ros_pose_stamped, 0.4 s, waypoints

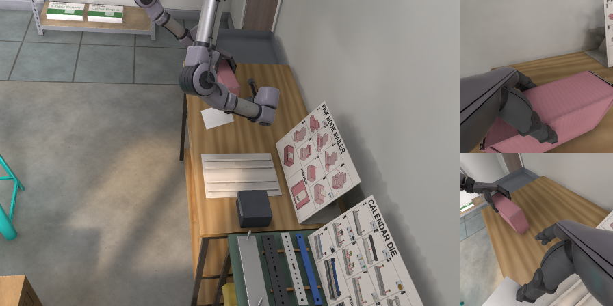R 160 -261 1020, -59 38 -71, 77 51 -38, 96, tips 16 -8 123, 26 106 124, 5 106 125, -11 40 66, -27 38 59. L 230 93 919, 2 -45 -89, -100 2 -4, 69, tips 20 3 125, 24 -81 126, 5 -80 126, -14 -80 122, -36 -82 107. Base. Camera -370 -1325 2039, 30 61 -73, 94 -30 14
right_pose: {position: {x: 0.1601, y: -0.2606, z: 1.0197}, orientation: {x: -0.496, y: -0.780, z: -0.002, w: 0.382}}
right_gripper: {position: 0.0960}
right_thumb: {thumb_x: 0.0162, thumb_y: -0.0077, thumb_z: 0.1232}
right_index: {index_x: 0.0260, index_y: 0.1058, index_z: 0.1243}
right_middle: {middle_x: 0.0050, middle_y: 0.1064, middle_z: 0.1253}
right_ring: {ring_x: -0.0113, ring_y: 0.0402, ring_z: 0.0659}
right_little: {little_x: -0.0271, little_y: 0.0378, little_z: 0.0590}
left_pose: {position: {x: 0.2305, y: 0.0929, z: 0.9192}, orientation: {x: 0.676, y: -0.699, z: 0.174, w: 0.154}}
left_gripper: {position: 0.0687}
left_thumb: {thumb_x: 0.0197, thumb_y: 0.0032, thumb_z: 0.1254}
left_index: {index_x: 0.0235, index_y: -0.0807, index_z: 0.1261}
left_middle: {middle_x: 0.0050, middle_y: -0.0804, middle_z: 0.1264}
left_ring: {ring_x: -0.0137, ring_y: -0.0797, ring_z: 0.1225}
left_little: {little_x: -0.0355, little_y: -0.0823, little_z: 0.1068}
base: {forward: 0.0000, left: 0.0000, turn_left: 0.000}

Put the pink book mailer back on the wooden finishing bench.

right_pose: {position: {x: 0.1602, y: -0.2604, z: 1.0197}, orientation: {x: -0.496, y: -0.780, z: -0.002, w: 0.382}}
right_thumb: {thumb_x: 0.0152, thumb_y: -0.0077, thumb_z: 0.1231}
right_index: {index_x: 0.0255, index_y: 0.1051, index_z: 0.1243}
right_middle: {middle_x: 0.0050, middle_y: 0.1059, middle_z: 0.1252}
right_ring: {ring_x: -0.0115, ring_y: 0.0397, ring_z: 0.0653}
right_little: {little_x: -0.0274, little_y: 0.0378, little_z: 0.0591}
left_pose: {position: {x: 0.2306, y: 0.0927, z: 0.9184}, orientation: {x: 0.677, y: -0.698, z: 0.175, w: 0.154}}
left_gripper: {position: 0.0537}
left_thumb: {thumb_x: 0.0192, thumb_y: -0.0257, thumb_z: 0.1273}
left_index: {index_x: 0.0225, index_y: -0.0587, index_z: 0.1221}
left_middle: {middle_x: 0.0070, middle_y: -0.0664, middle_z: 0.1224}
left_ring: {ring_x: -0.0112, ring_y: -0.0717, ring_z: 0.1205}
left_little: {little_x: -0.0465, little_y: -0.0795, little_z: 0.1071}
base: {forward: -0.0002, left: 0.0001, turn_left: 0.000}
